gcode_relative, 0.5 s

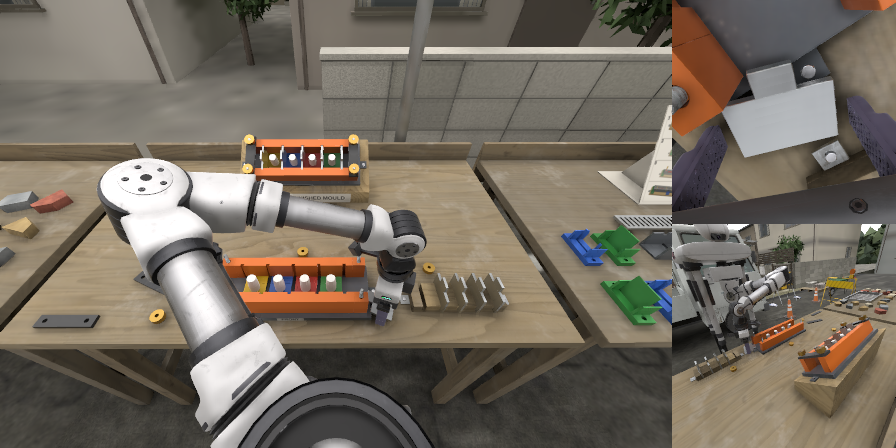R 552 -113 23, 0 0 -100, 94 -34 0, 90. Base. Head 0 45. Camera 251 0 571, 71 0 -71, 0 -100 0

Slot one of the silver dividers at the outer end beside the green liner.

G91 G1 X0.0 Y-0.1 Z-5.7
